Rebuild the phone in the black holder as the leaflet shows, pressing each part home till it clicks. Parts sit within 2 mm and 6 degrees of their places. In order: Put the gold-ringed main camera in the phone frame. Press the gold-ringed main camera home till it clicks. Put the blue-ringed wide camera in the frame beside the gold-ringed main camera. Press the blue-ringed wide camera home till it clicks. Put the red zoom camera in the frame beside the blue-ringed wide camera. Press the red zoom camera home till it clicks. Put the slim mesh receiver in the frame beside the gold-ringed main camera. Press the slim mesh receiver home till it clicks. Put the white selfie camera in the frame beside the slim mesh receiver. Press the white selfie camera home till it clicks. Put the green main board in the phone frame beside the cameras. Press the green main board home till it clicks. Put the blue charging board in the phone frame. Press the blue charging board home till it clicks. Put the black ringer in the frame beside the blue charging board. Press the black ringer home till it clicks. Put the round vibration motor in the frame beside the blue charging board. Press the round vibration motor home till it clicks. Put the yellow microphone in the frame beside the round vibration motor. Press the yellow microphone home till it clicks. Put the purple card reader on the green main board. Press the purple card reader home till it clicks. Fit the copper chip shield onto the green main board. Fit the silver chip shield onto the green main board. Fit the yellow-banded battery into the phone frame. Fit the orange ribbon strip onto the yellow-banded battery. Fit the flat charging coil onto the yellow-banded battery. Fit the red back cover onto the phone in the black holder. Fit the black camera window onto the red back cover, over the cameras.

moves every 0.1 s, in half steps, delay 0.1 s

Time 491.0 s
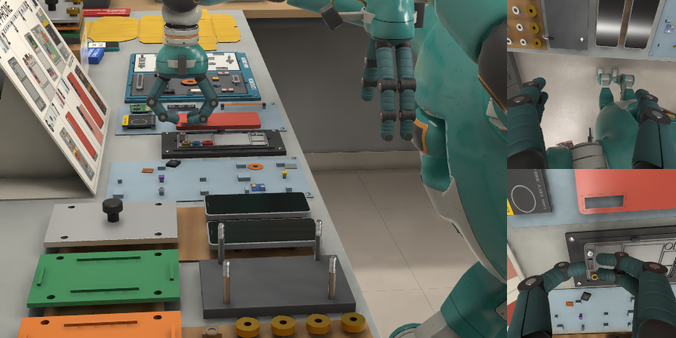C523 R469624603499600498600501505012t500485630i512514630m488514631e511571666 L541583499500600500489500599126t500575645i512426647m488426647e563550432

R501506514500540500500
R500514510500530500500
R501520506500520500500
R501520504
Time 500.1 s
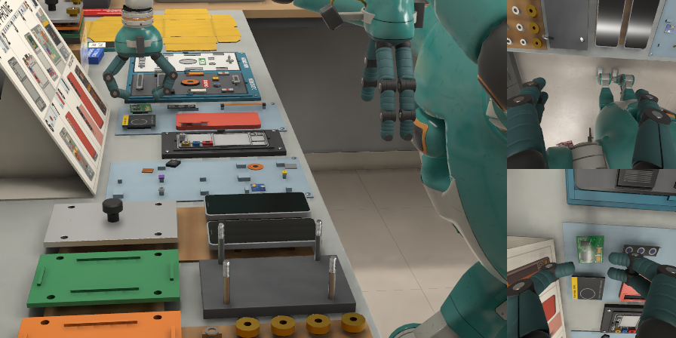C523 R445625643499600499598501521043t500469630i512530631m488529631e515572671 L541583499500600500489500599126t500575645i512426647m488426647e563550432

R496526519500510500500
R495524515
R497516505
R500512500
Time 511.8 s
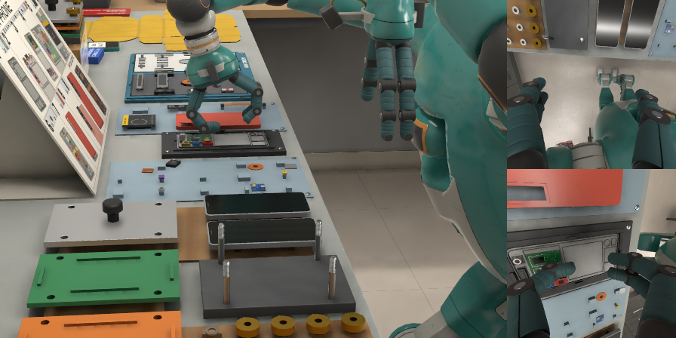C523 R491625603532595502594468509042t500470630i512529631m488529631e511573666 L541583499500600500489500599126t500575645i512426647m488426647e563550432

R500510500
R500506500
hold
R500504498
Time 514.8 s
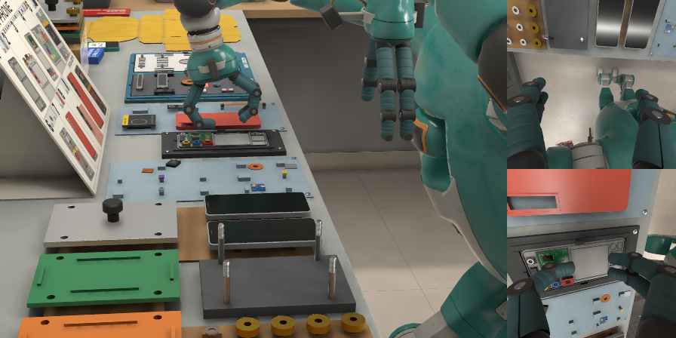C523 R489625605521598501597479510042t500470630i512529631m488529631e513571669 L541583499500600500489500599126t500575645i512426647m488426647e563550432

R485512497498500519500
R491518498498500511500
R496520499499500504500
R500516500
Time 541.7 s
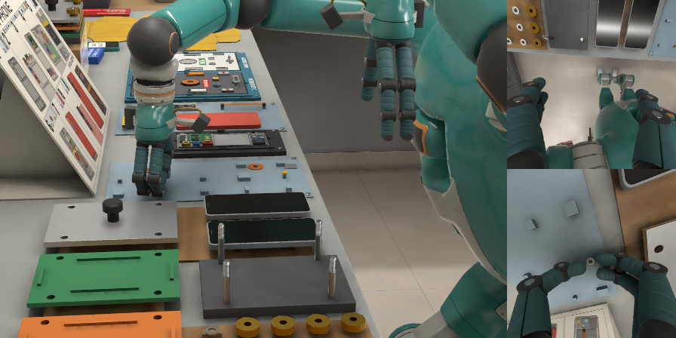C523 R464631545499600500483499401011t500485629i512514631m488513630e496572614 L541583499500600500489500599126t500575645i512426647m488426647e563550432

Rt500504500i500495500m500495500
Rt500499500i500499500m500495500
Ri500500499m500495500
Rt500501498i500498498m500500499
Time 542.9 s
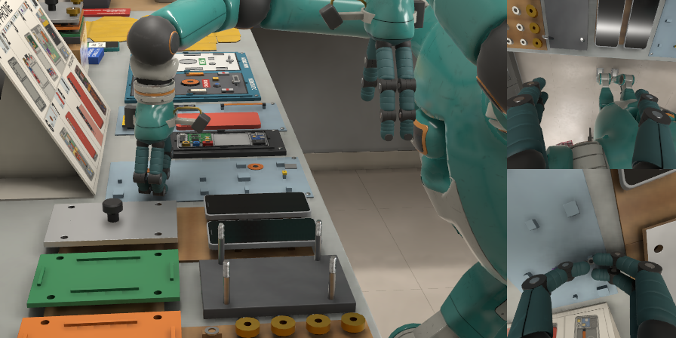C523 R464630545499600500483499401002t500489630i512510631m488507630e496572614 L541583499500600500489500599126t500575645i512426647m488426647e563551432

R526472543500530500500
R537480568500546500500
R547488582500558498500e510478594
R550494589500562498500
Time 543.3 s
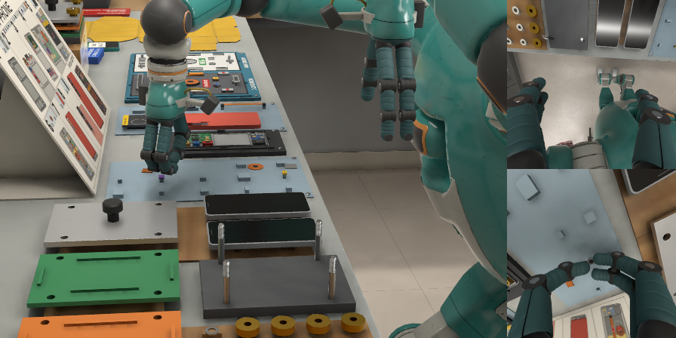C523 R469625554498600500462499407002t500489630i512510631m488507630e496569625 L541583499500600500489500599126t500575645i512426647m488426647e563551432

R551496591500564498500
R550500589500564498500
R550498589502564500500
R552500589502564500500e546482588
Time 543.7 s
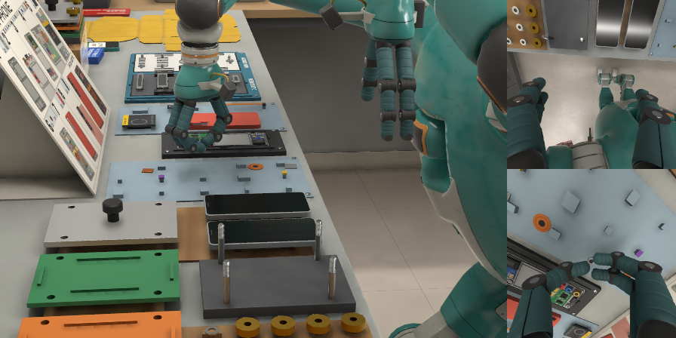C523 R480624574499600499423499436002t500489630i512510631m488507630e502565647 L541583499500600500489500599126t500575645i512426647m488426647e563551432

R552502589500564498500
R550502589500562498500
R548504586502560498500
R543506576502556498500
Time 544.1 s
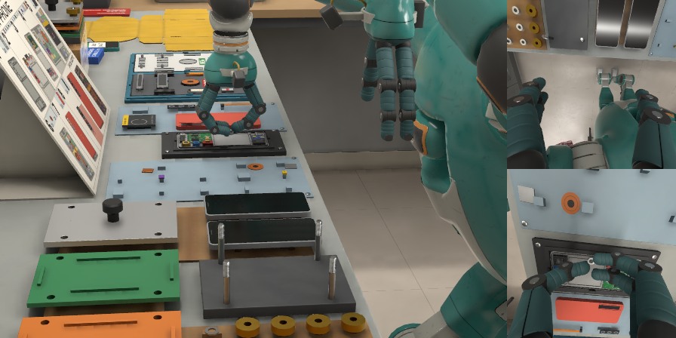C523 R492624594499600499402499479002t500489630i512510631m488507630e514562667 L541583499500600500489500599126t500575645i512426647m488426647e563551432

R537508564500546500500
R524512542500530500500
R513516524502518498500
R505516511
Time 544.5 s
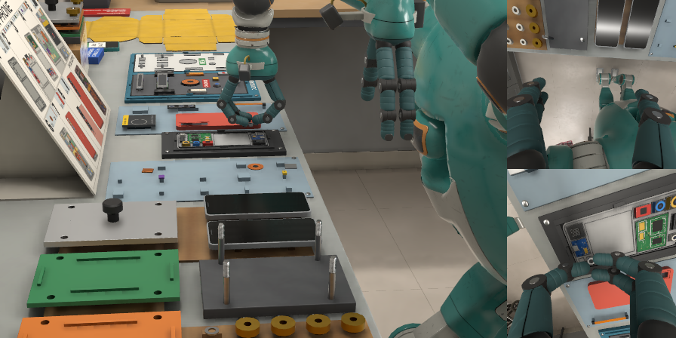C523 R500626608499600499401499513002t500489630i512510631m488507630e526562679 L541583499500600500489500599126t500575645i512426647m488426647e563551432

R501516504500502500500
R500514500
R500508500
R498504500
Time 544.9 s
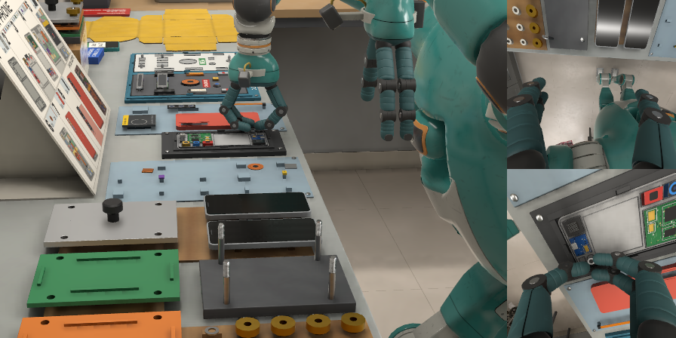C523 R500630610500600499401500517002t500489630i512510631m488507630e526563680 L541583499500600500489500599126t500575645i512426647m488426647e563551432

Rt500502499i500496498
R500502500
hold
hold
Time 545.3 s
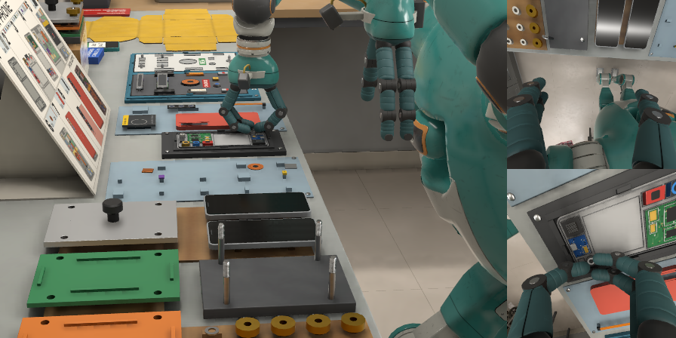C523 R500631610500600499401500517002t500489630i512510631m488507630e526563680 L541583499500600500489500599126t500575645i512426647m488426647e563551432

hold
Rt500501500i500498499
Rt500500499i500499500
Rt500498500i500502500m500502500
Rt500497500i500503500m500503500
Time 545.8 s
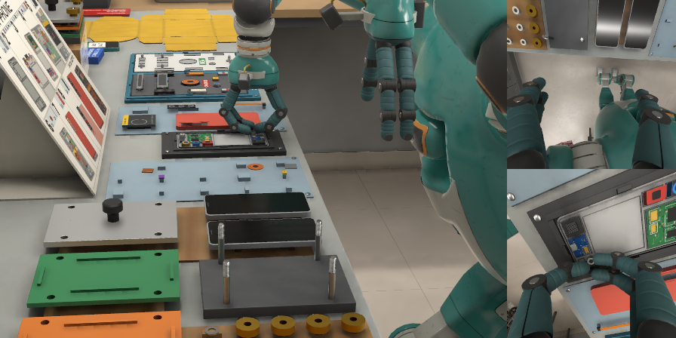C523 R500631610500600499401500517002t500489630i512510631m488507630e526563680 L541583499500600500489500599126t500575645i512426647m488426647e563551432

Rt500495500i500505500m500507500
Rt500497500
hold
Ri500501499
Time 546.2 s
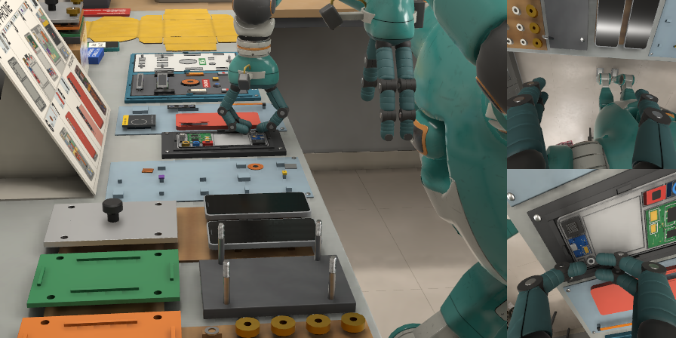C523 R500631610500600499401500517011t500485630i512514631m488513630e526563680 L541583499500600500489500599126t500575645i512426647m488426647e563551432

hold
R500498500
R500494500500500502500
R500488500502500508500
R493488497503500512500
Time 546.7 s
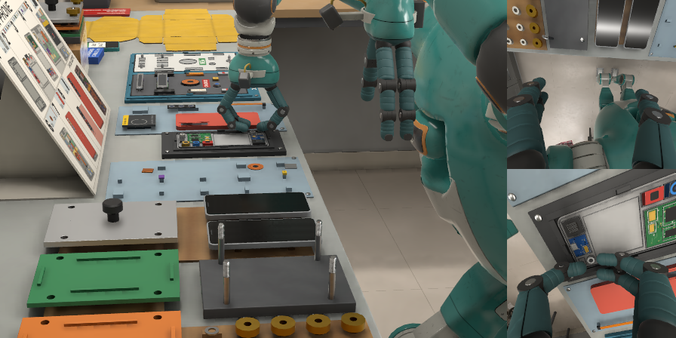C523 R500630610499600500401499517012t500485630i512515630m488514630e526563680 L541583499500600500489500599126t500575645i512426647m488426647e563551432

R478494493503500514500
R476502493501500512500e492494490
R487508497
R498514500500500502500
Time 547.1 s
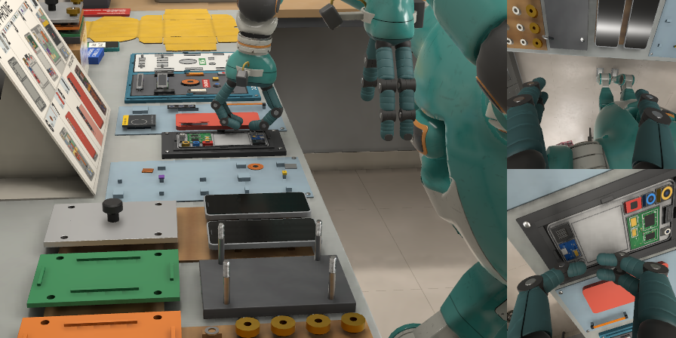C523 R496629609490599501402490517012t500485630i512515630m488514630e525562679 L541583499500600500489500599126t500575645i512426647m488426647e563550432

R500518500
R500522500
R498526500
R496526501t500498504
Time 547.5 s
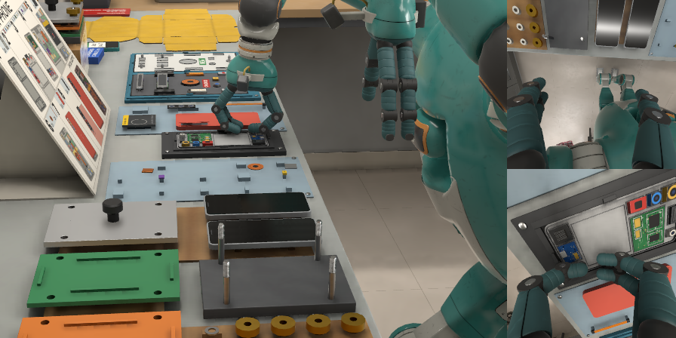C523 R497631609489599501402489517010t500487626i512515630m488514630e525562679 L541583499500600500489500599126t500575645i512426647m488426647e563550432

Rt500496506
R497524503t500495507m500501501
Rt500494508
R497522503t500493509m500501502
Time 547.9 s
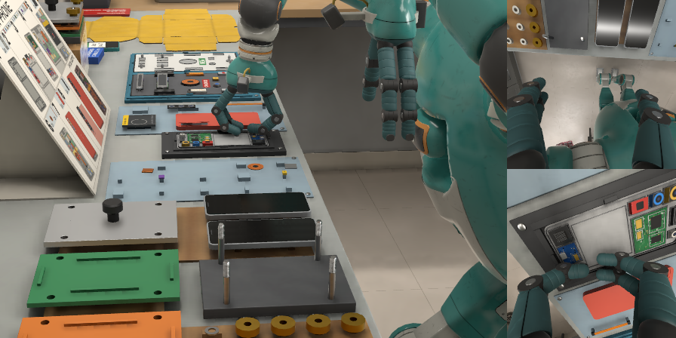C523 R497631608489599501402489517008t500488624i512515630m488513629e525563679 L541583499500600500489500599126t500575645i512426647m488426647e563550432

Rt500494507i500499500
Rt500496505m500500501
hold
R499510504t500496506m500502502
R499490504t500495507
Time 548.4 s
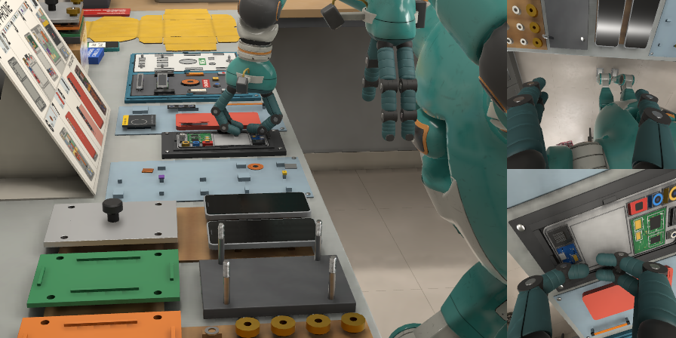C523 R496632608489599501402489517008t500488623i512514630m488513629e525563679 L541583499500600500489500599126t500575645i512426647m488426647e563550432

R501474496t500494508
R508468482500498498500t500495505
R516472460t500499501
R525484435499498496500t500501498
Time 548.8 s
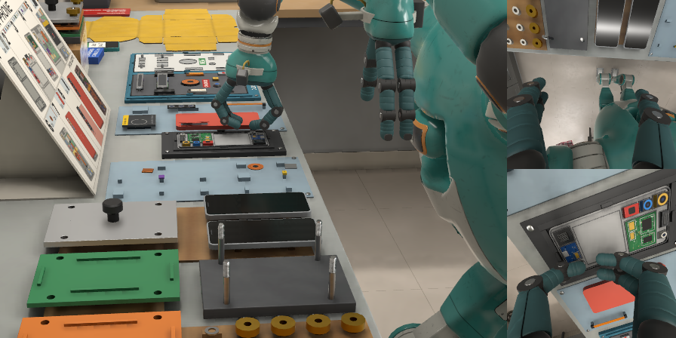C523 R497627607490600501402490516014t500483631i512514630m488514631e524561678 L541583499500600500489500599126t500575645i512426647m488426647e563550432

R531494419499498494500t500502498
R533498417499498494500e444494430
R533500417499498494500e448490423
R533500415499498494500
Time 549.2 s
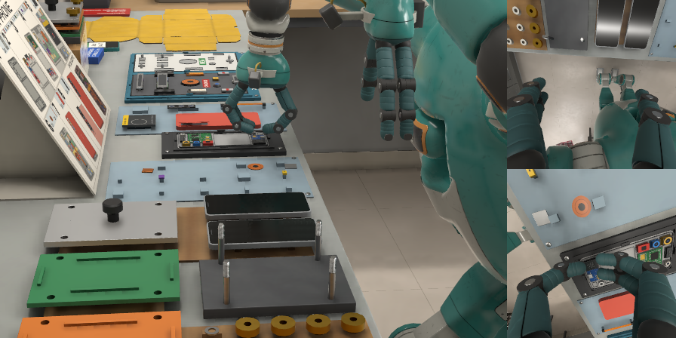C523 R503625591494600501401494515013t500484630i512514630m488515631e513561665 L541583499500600500489500599126t500575645i512426647m488426647e563550432

R531500419499498494500
R529500428499498494500
R524502441499498494500
R517502457
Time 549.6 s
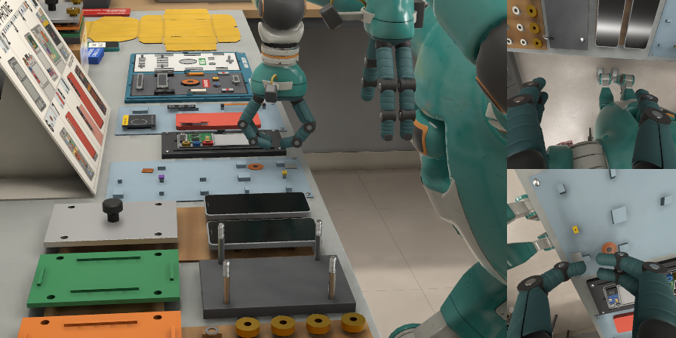C523 R511625574498600501401498513013t500484630i512514630m488515631e503560648 L541583499500600500489500599126t500575645i512426647m488426647e563550432

R510502473
R505502487
R503502493
R502502498500498498500
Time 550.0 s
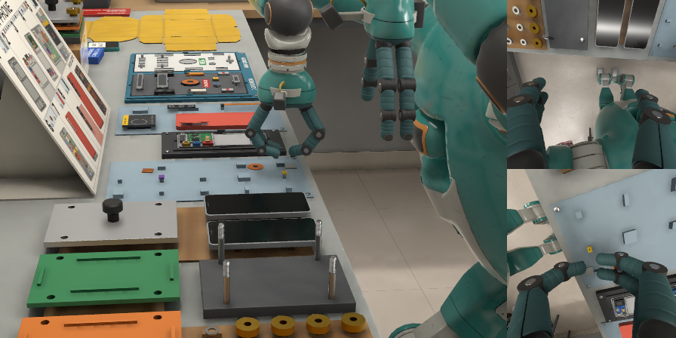C523 R514625567499600500401499513013t500484630i512514630m488515631e501560640 L541583499500600500489500599126t500575645i512426647m488426647e563551432

hold
R498500500500500500500
hold
R500500500
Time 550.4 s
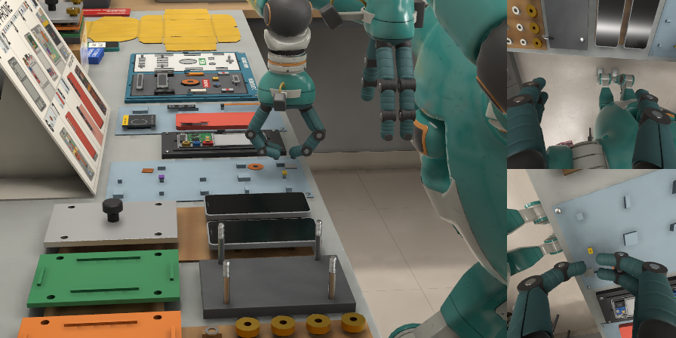C523 R514625566500600500401500512013t500484630i512514630m488515631e501561640 L541583499500600500489500599126t500575645i512426647m488426647e563551432

hold
R502506498
R501518494
R499524494500498500500
R497522497
R500516498
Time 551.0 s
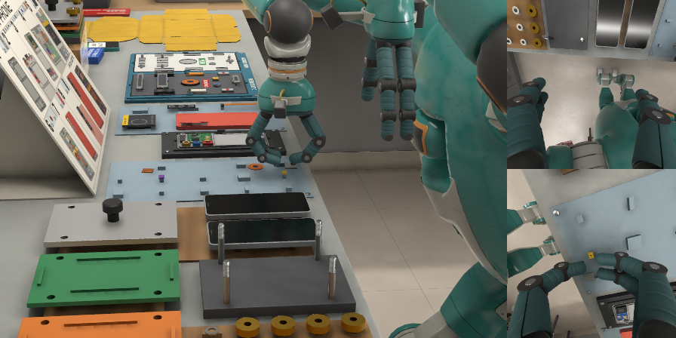C523 R514628566500600500401500511013t500484630i512514630m488515631e500563639 L541583499500600500489500599126t500575645i512426647m488426647e563551432

R500510500
R500506500
R500504500
hold
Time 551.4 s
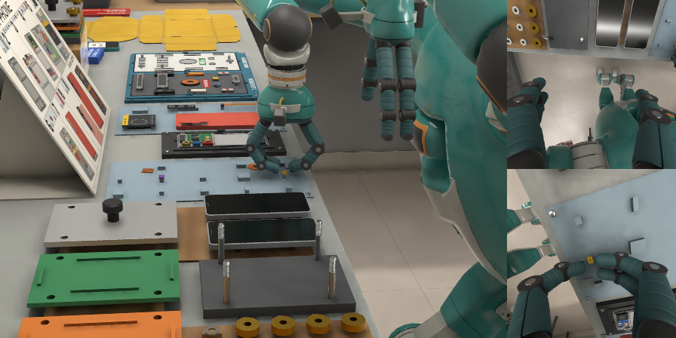C523 R513631565500600500401500511013t500484630i512514630m488515631e499564639 L541583499500600500489500599126t500575645i512426647m488426647e563551432

hold
hold
Rt500505500i500495501m500495500
hold
Ri500495500m500494500
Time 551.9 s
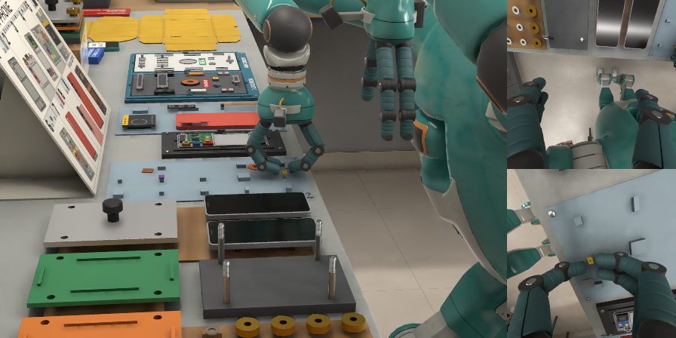C523 R513631565500600500401500511009t500487630i512512631m488513631e499564638 L541583499500600500489500599126t500575645i512426647m488426647e563551432

Rt500504500i500494500m500494500
Rt500504500i500494500m500494500
Rt500504500i500496500
Rt500501498i500498498m500499499
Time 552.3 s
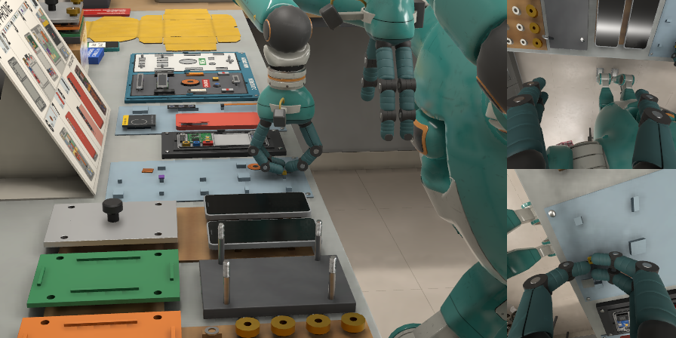C523 R513631565500600500401500511000t500490631i512508632m488506631e499564638 L541583499500600500489500599126t500575645i512426647m488426647e563551432

Rt500501497i500497496m500500498
hold
Rt500504498i500495497m500498499
Ri500495499
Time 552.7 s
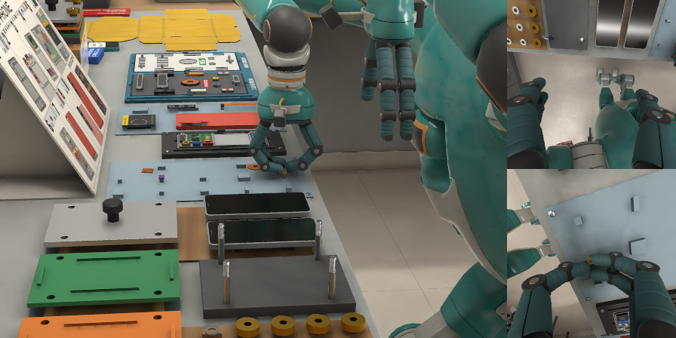C523 R513631565500600500401500511000t500489629i512508631m488505629e499564639 L541583499500600500489500599126t500575645i512426647m488426647e563551432

R500496500
R500486502
R497474515e510476518
R494470536500500502500e517476541
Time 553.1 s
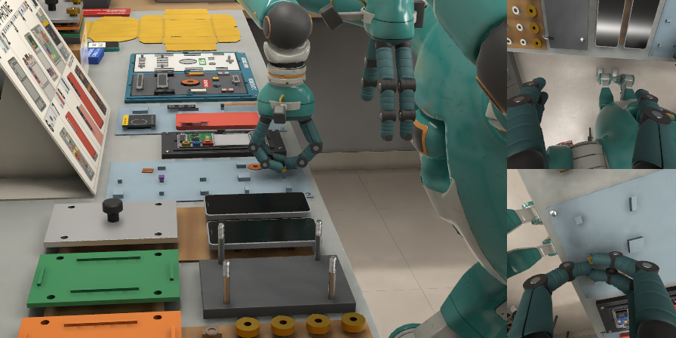C523 R513629566500600500401500511000t500491629i512508633m488503629e500564639 L541583499500600500489500599126t500575645i512426647m488426647e563551432

R488476558499500506500i500494496e526484562
R484486575501500506500
R482492584501498506500
R482498586501498506500
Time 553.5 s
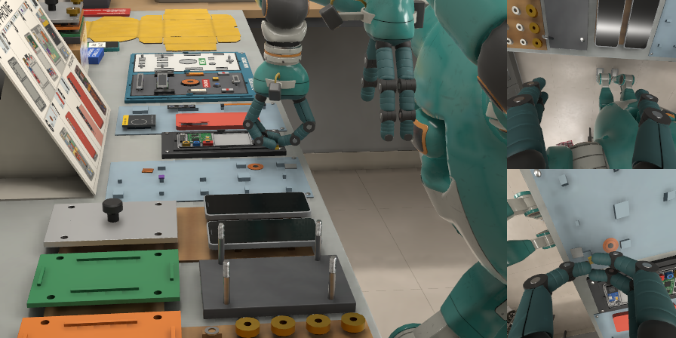C523 R510625580496600500401496511000t500491629i512508633m488503629e505560652 L541583499500600500489500599126t500575645i512426647m488426647e563550432

R482500586501500506500
R482502586501500506500t500502499i500493495
R483504582502498508500
R484506575501498506500
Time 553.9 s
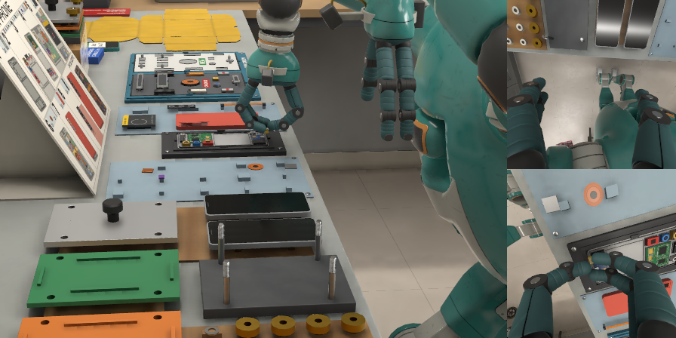C523 R506625599491600500401491510000t500491630i512508633m488503629e517560671 L541583499500600500489500599126t500575645i512426647m488426647e563550432

R487508560501500504500
R492514539501500504500
R496516519
R499516506
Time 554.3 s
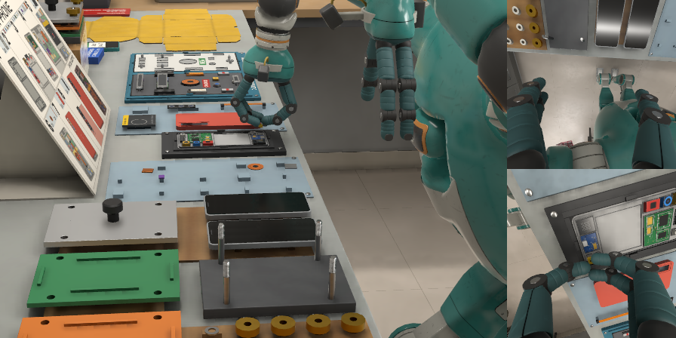C523 R503627610488599500401488509000t500490630i512508632m488503629e529561682 L541583499500600500489500599126t500575645i512426647m488426647e563550432

R500514500
R500510498
R500508500
hold
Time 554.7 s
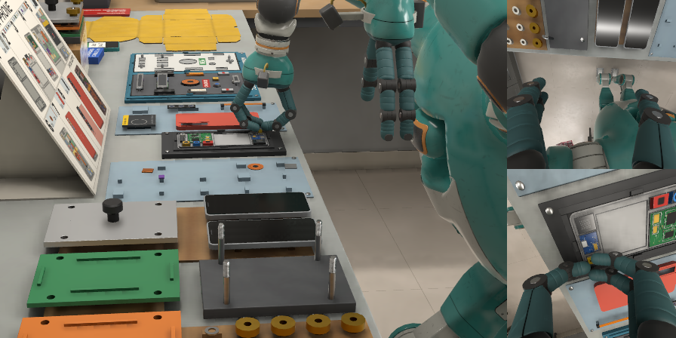C523 R503630610488599500401488509000t500490630i512508632m488503629e529562682 L541583499500600500489500599126t500575645i512426647m488426647e563550432

R500502500
hold
hold
Rt500502499i500497498
Rt500500501i500499500
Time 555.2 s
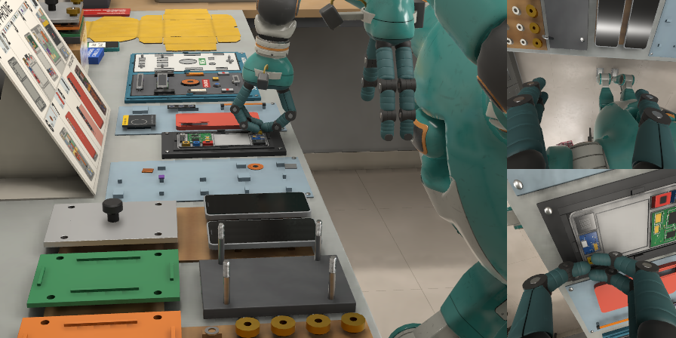C523 R503630610488599500401488509000t500490630i512508632m488503629e529563682 L541583499500600500489500599126t500575645i512426647m488426647e563550432

Rt500498500i500502500m500502500
Rt500497500i500503500m500503500
Rt500495500i500505500m500505500
Rt500495500i500506500m500509501
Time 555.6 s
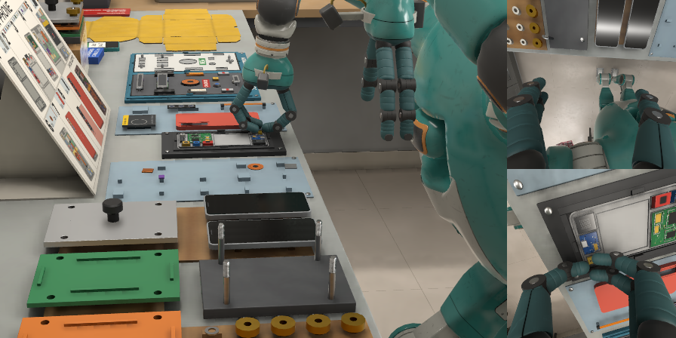C523 R503630610488599500401488509002t500488630i512509632m488505629e529563682 L541583499500600500489500599126t500575645i512426647m488426647e563550432

Rt500497499i500505499
Ri500503499m500506501
hold
hold
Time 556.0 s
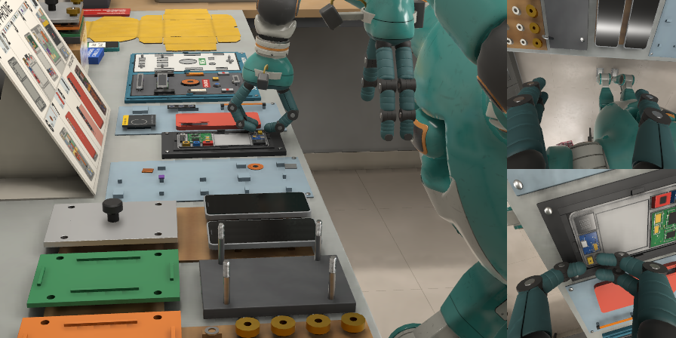C523 R503630610488599500401488509012t500484629i512515631m488513630e529563682 L541583499500600500489500599126t500575645i512426647m488426647e563550432

R500498500
hold
R500496500
R500490500500500498500
R491490498e496492493
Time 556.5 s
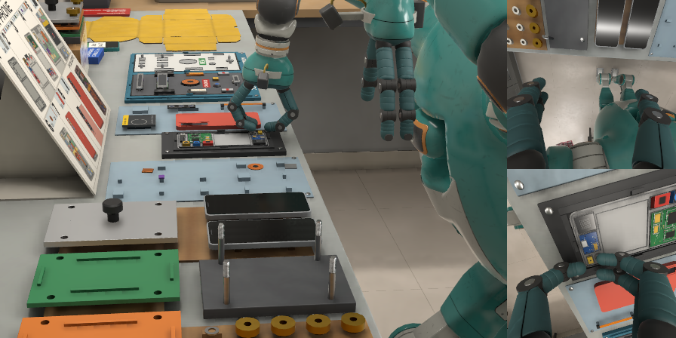C523 R503630610488599500401488509013t500484629i512515631m488514630e529562682 L541583499500600500489500599126t500575645i512426647m488426647e563550432

R478496493500500498500e487496487
R476502493e488500490
R487508497
R498514498500500500500
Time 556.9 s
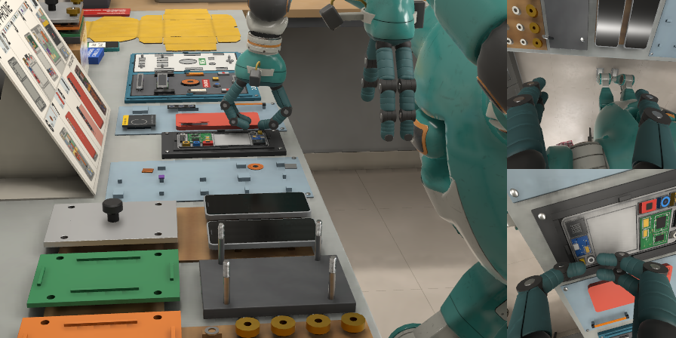C523 R500629609489599500401489509013t500484629i512515631m488514630e527562681 L541583499500600500489500599126t500575645i512426647m488426647e563550432

R500518500
R500522502t500500501
R498526502
R498526502t500498505
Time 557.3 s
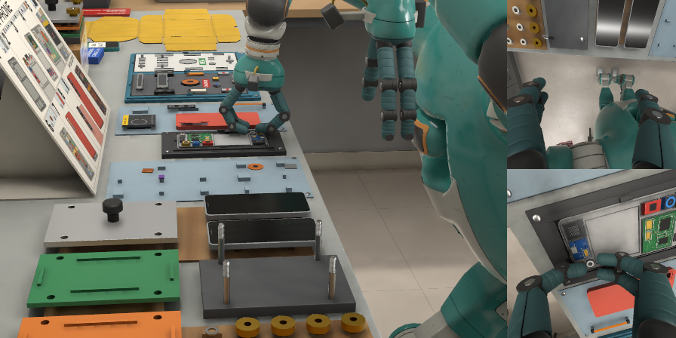C523 R500631609489599500401489509011t500486626i512515631m488514630e527563680 L541583499500600500489500599126t500575645i512426647m488426647e563550432

R497524503t500496506m500501501
Rt500495508
R497522503t500494509
Rt500493510m500502503
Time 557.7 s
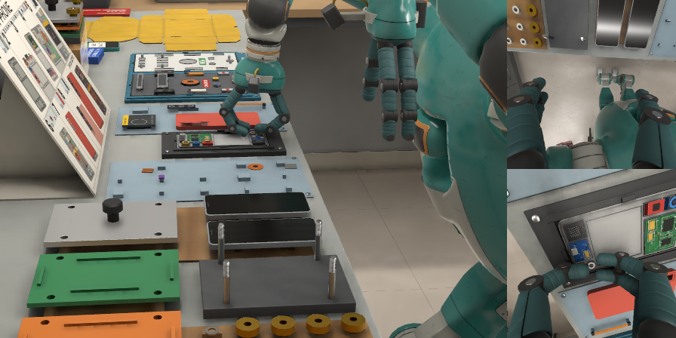C523 R500632609489599500401489509008t500489624i512515631m488513629e526563680 L541583499500600500489500599126t500575645i512426647m488426647e563550432

Rt500491511
Rt500490512
Rt500488512
Rt500487513m500503503
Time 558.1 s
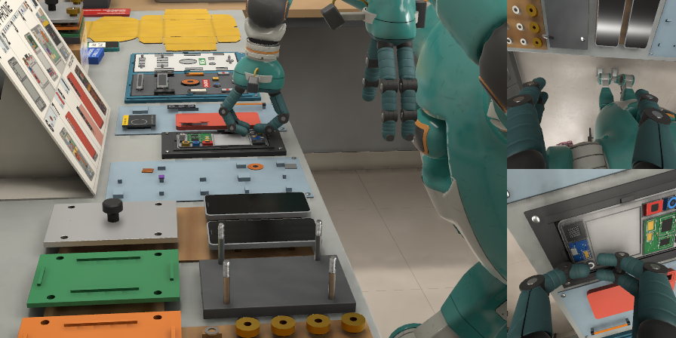C523 R500631609489599500401489509007t500489625i512515631m488513630e526563680 L541583499500600500489500599126t500575645i512426647m488426647e563550432

Rt500485513
Rt500484513
Rt500483513m500503502
Rt500482513
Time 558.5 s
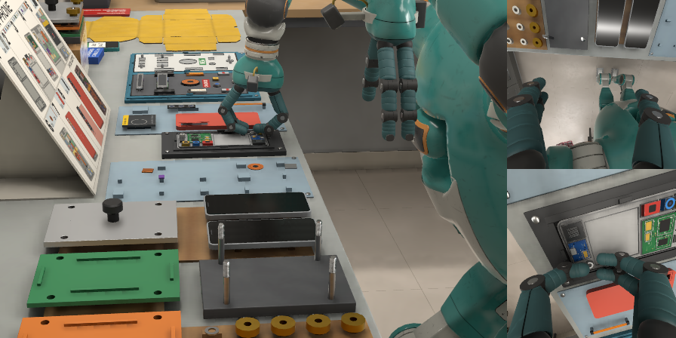C523 R499631609489599500401489509008t500489626i512515631m488514631e526563680 L541583499500600500489500599126t500575645i512426647m488426647e563550432

Rt500482513
Rt500481513
Rt500480513m500501500
Rt500479513
Rt500479513m500499499
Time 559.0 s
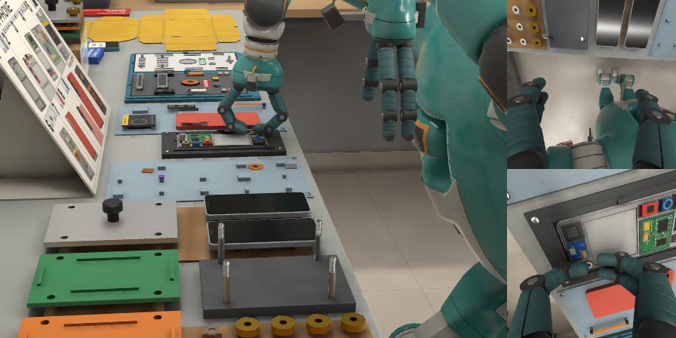C523 R499631608489599500401489509011t500487628i512515631m488516632e526563680 L541583499500600500489500599126t500575645i512426647m488426647e563550432

Rt500479513
Rt500478513
R503526505t500478512m500499499
R505508505
R505490503
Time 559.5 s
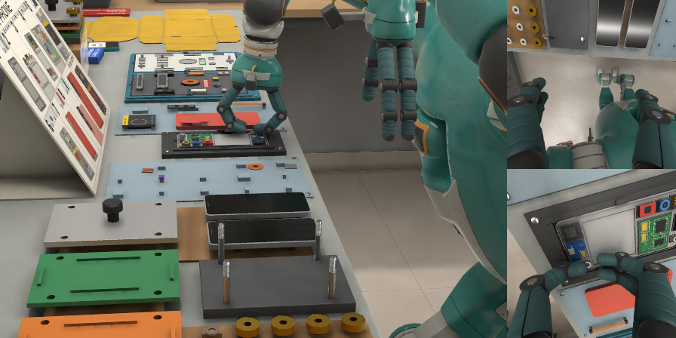C523 R499630608489599500401489509013t500485630i512515631m488515631e526563680 L541583499500600500489500599126t500575645i512426647m488426647e563550432

R498482492502500500500
R484480475t500488504
R465484450500500498500t500499499
R448490432499500496500t500514492
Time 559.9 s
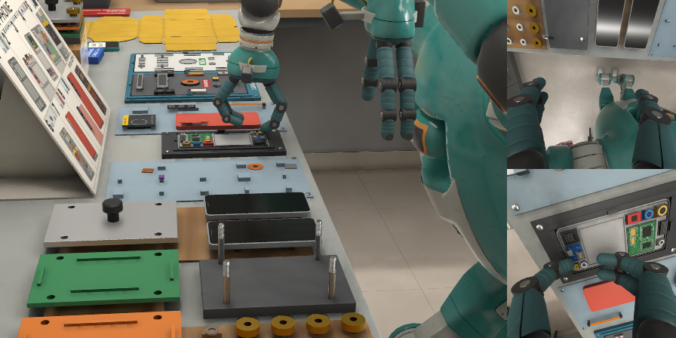C523 R496626605490600501401490509031t500466639i512515631m488515630e524562678 L541583499500600500489500599126t500575645i512426647m488426647e563550432

R442496423499500496500t500517491e434502422
R442498421499502496500t500514493e439502419
R442498421499502496500t500507496e445506416
R442502421499500496500e453506416
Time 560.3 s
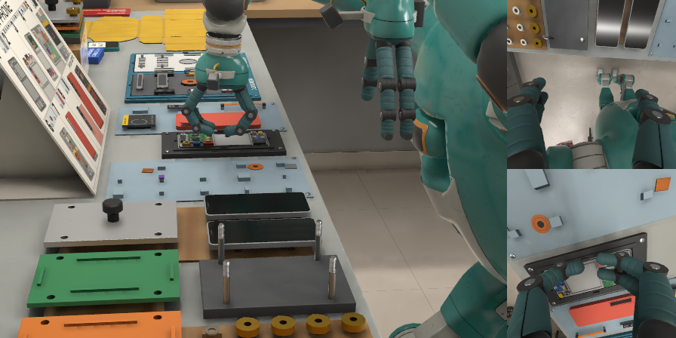C523 R484624588494600500401494510014t500483631i512515631m488515630e510562662 L541583499500600500489500599126t500575645i512426647m488426647e563550432

R440502421499500496500
R442500423499500496500
R448500430
R457502442500502498500
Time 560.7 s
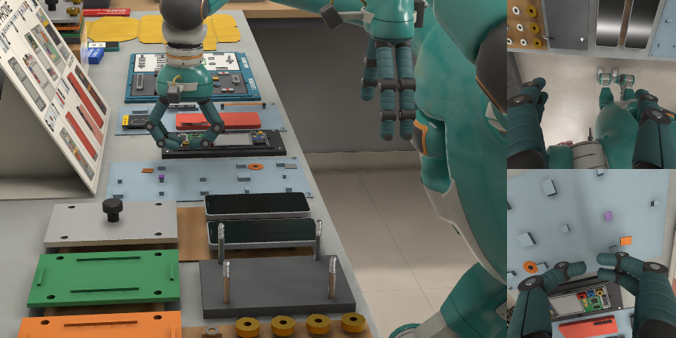C523 R471624570498600500401498510013t500485629i512515631m488515630e500564642 L541583499500600500489500599126t500575645i512426647m488426647e563551432

R468502458
R479502472498500498500
R488502484
R494502493
